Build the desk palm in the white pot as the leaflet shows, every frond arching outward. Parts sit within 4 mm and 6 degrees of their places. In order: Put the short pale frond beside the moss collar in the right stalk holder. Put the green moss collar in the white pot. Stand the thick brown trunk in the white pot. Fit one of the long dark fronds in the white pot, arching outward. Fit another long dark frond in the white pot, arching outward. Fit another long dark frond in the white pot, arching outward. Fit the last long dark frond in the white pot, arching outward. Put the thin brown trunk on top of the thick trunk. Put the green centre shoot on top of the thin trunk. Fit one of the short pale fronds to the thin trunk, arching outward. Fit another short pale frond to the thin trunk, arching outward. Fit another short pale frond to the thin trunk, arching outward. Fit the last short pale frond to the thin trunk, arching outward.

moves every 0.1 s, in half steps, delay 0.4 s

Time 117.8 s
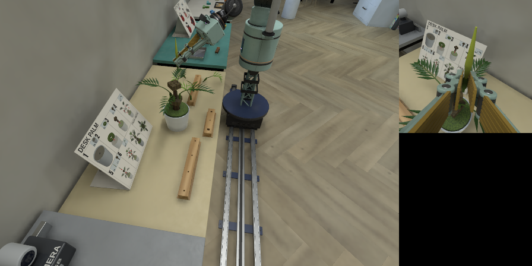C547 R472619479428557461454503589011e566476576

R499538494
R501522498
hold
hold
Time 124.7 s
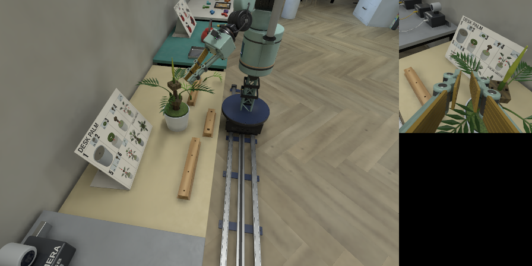C547 R488628454435557450440501580021e567477551

B499556500
B499559501
B499562501
B499564501
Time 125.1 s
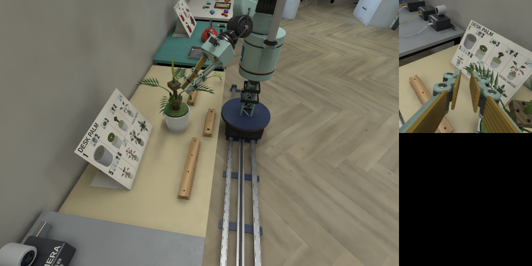C547 R486628435435557450440501580021e564477531

B499566500
B499567500
B499569500
B499571501
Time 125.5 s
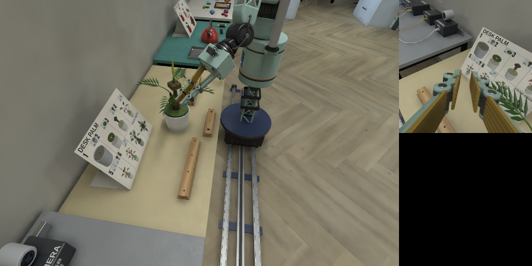C547 R482627411435557450440501580021e561477508

B499573501
B499574501
B499574501
B499575501
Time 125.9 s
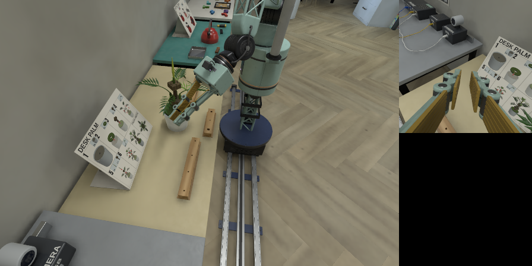C547 R479628384435557450440501580021e557477480

B500576500
B500576500
B499576501
B499576501
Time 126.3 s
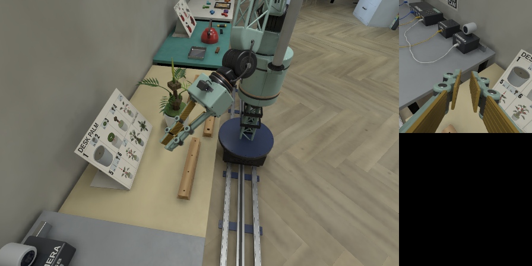C547 R475628353435557450439501580021e553477450

B499576501
B499575500
B500575500
B500574501
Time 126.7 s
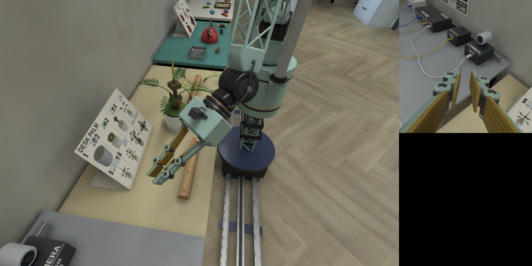C547 R470628322435557450439501579021e549477419

B499573501
B499571501
B500569500
B500568500
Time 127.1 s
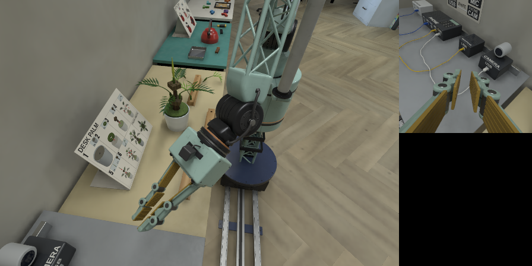C547 R466627291435557450439500579021e545477388

B499566501
B499564501
B500562500
B500560500
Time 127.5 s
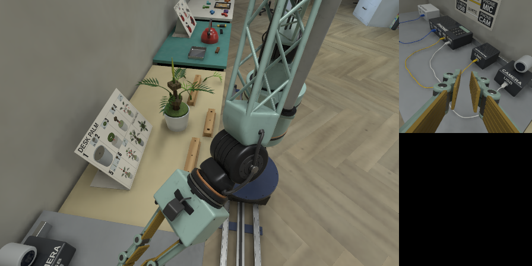C547 R462628261435557450439500579021e541477359

B500557500
B500554501
B499551501
B499549501
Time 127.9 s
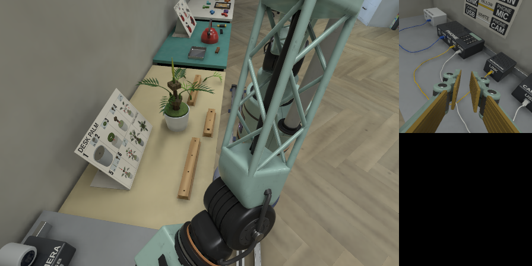C547 R459628235435557450439500579021e537477332

B500545500
B500542500
B500538500
B500535501
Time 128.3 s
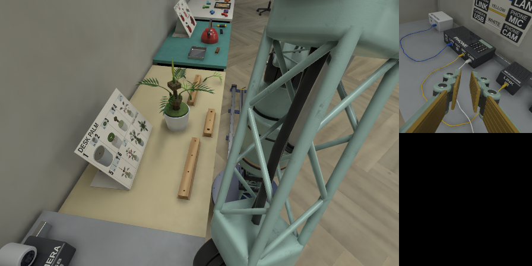C547 R456628212435557450439501579021e534477310

B500531500
B500528500
B500524500
B500520500
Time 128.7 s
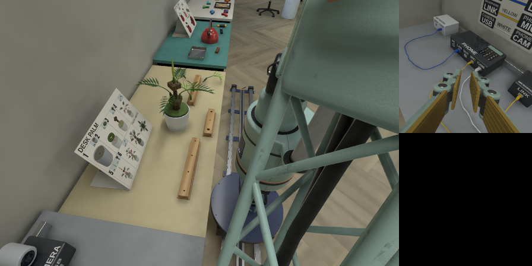C547 R454628195435557450439500579021e532477292

B500516500
B500512500
B500508500
B500504500
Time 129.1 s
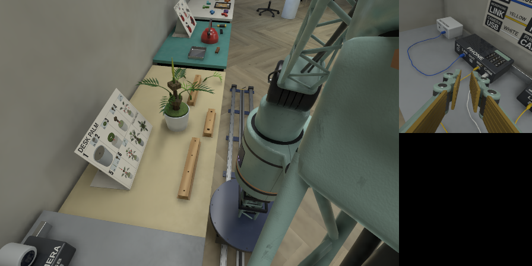C547 R452628183435557450439500579021e530477280

hold
hold
R489504517501502498503
R479508534503504500500
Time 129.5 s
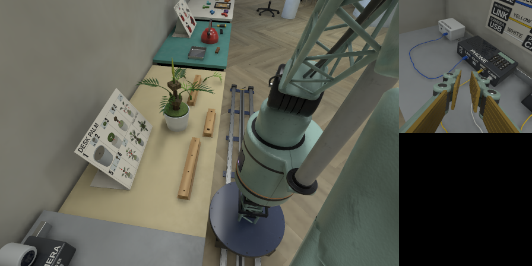C547 R451628178435557450439500579021e529477275

R469510554504506498500
R463512565504508498500
R456514580505510496500
R452514589507512498500
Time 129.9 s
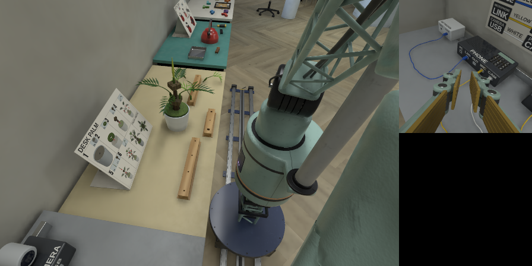C547 R451628178435558450439500579021e529477275

R449510599508514496500
R449508605507514498500
R450506608507514498500
R450506608507516498500
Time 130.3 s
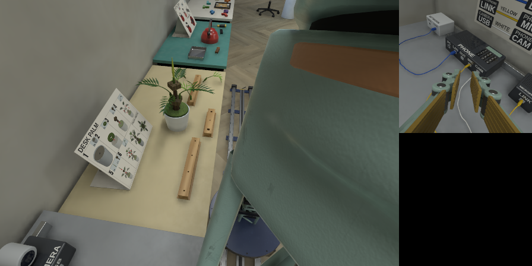C547 R444630191434560455443499582024e524475279

R453502607506518495500
R454500609506518495500
R456498610505518496500
R457500611507518498500
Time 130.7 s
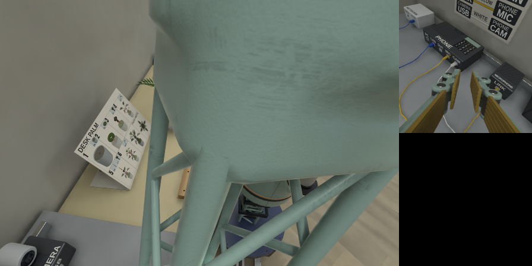C547 R434632213432563462450497586024e517472287

R459496612506520499500
R462494612504522498500
R463494613504522498500
R465496612505524496500
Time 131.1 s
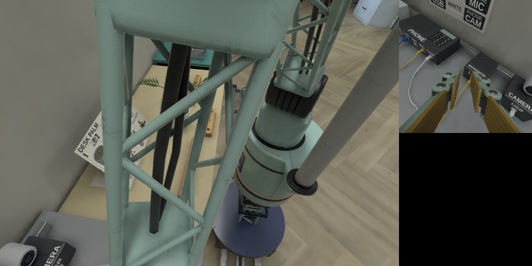C547 R424632235431566471459496591024e511468297

R466492613504526498500
R468492614506526499500
R469492615506526499500
R472492615504526498500
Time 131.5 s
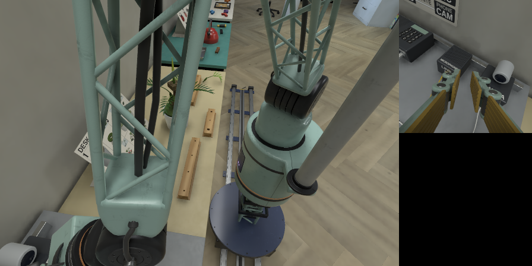C547 R417631258429568481471496595024e506465306

R477490616504526498500
R477490616504526498500
R477492616504528498500
R478492617503530500500
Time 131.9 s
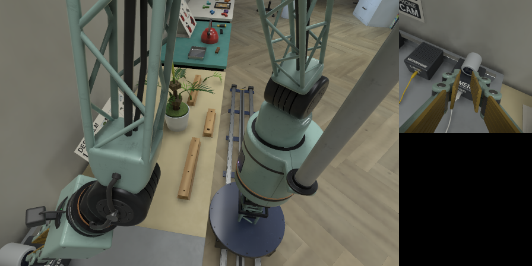C547 R410630281428569494486494599024e503461316

R481490617503530500500
R484490616503530500500
R485492617503528500500
R488494617506528499500
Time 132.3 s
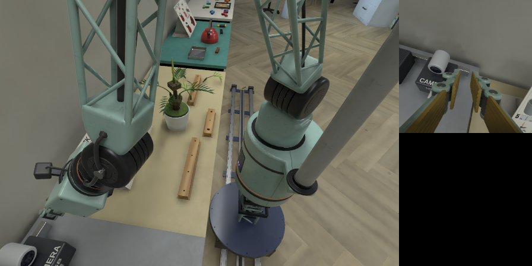C547 R406628305430571506502494600024e500458326

R488492617504530498500
R489492615503532500500
R493492618503530500500
R494494619503530500500
